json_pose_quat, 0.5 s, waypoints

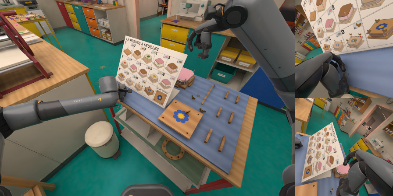R 560 -199 315, 0 1 -100, 98 17 1, 25, tips 17 18 107, 27 75 109, 6 44 75, -13 40 67. L 610 146 11, 1 -1 -100, -100 0 -1, 5, tips 17 -30 107, 25 -58 109, 6 -44 72, -13 -40 64. Base. Head 0 47. Camera 129 -1 520, 68 -1 -73, -1 -100 0
{"right": {"position": [0.560, -0.199, 0.315], "rotation": [0.000, 0.642, 0.766, 0.004], "gripper": 0.025, "thumb": [0.017, 0.018, 0.107], "index": [0.027, 0.075, 0.109], "middle": [0.006, 0.044, 0.075], "ring": [-0.013, 0.040, 0.067]}, "left": {"position": [0.610, 0.146, 0.011], "rotation": [0.001, 0.706, -0.709, 0.007], "gripper": 0.005, "thumb": [0.017, -0.030, 0.107], "index": [0.025, -0.058, 0.109], "middle": [0.006, -0.044, 0.072], "ring": [-0.013, -0.040, 0.064]}, "base": [0.000, 0.000, 0.000], "head": [-0.009, 0.819]}

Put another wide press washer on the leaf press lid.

{"right": {"position": [0.561, -0.199, 0.315], "index": [0.026, 0.075, 0.109], "middle": [0.006, 0.044, 0.074]}, "left": {"position": [0.600, 0.130, 0.040], "gripper": 0.000, "thumb": [0.018, -0.039, 0.104], "index": [0.024, -0.049, 0.104], "middle": [0.006, -0.044, 0.067], "ring": [-0.013, -0.041, 0.059]}, "head": [-0.006, 0.819]}
